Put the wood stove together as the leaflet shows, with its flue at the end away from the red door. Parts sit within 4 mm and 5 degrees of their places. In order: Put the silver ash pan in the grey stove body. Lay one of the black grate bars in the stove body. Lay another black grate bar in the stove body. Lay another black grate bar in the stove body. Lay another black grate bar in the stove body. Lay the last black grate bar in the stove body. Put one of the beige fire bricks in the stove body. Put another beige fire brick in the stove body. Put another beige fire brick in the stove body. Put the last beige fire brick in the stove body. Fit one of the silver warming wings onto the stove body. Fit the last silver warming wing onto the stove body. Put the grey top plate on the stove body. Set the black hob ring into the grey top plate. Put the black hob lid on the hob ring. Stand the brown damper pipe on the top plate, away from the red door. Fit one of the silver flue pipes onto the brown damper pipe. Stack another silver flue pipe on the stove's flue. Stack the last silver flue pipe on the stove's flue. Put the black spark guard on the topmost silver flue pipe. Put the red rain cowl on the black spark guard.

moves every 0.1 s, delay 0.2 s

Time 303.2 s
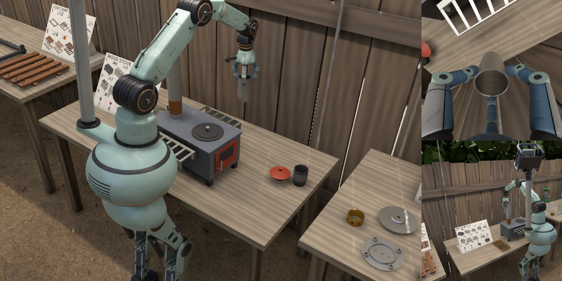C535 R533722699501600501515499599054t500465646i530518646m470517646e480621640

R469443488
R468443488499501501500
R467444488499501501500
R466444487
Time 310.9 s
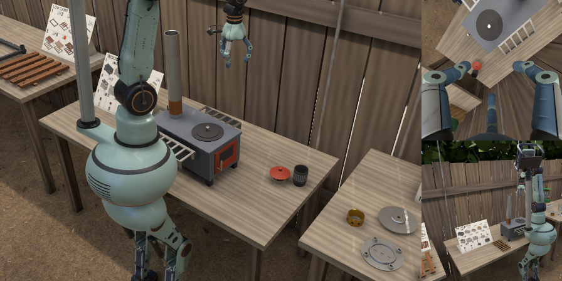C535 R520675642499600500540500592084t500450647i543525647m457525646e449588599

R544546481500504499500
R542546481499504499500
R542547482499504499500
R542548482500504499500
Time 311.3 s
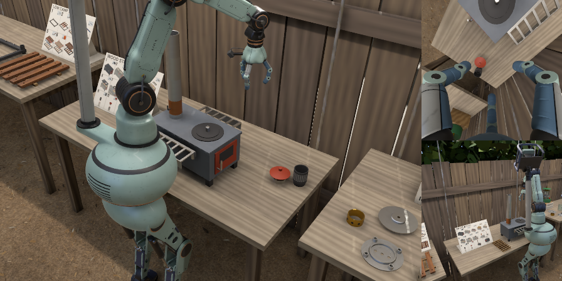C535 R539695634499600501546500589084t500450647i543525647m457525646e467594604

R542549482500504499500
R541549482500504499500
R540549484500504498500
R539551484500504498500
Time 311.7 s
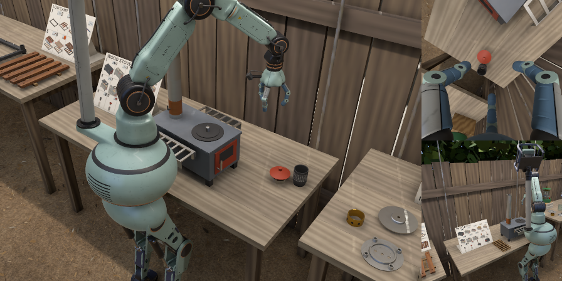C535 R557715626499600500551501586084t500450647i543525647m456525646e487606606

R538551484500503499500
R537552484500503499500
R535554485500504499500
R532556487500503499500
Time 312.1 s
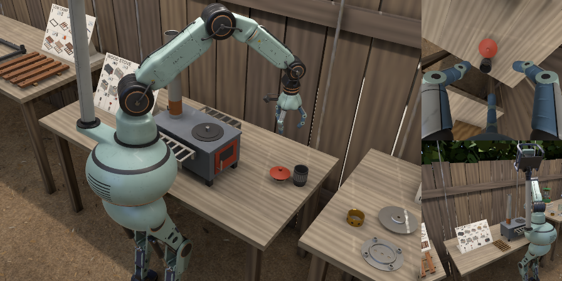C535 R574737618499600500555500583084t500450647i543525647m457525646e504624605

R528557489500502499500
R522555491500502499500
R514546495
R507533498
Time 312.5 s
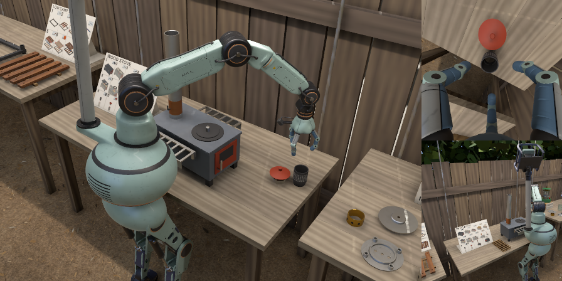C535 R588760612499600500559500581084t500450647i543525647m456525646e518648602

R502517500
R500507500
hold
hold
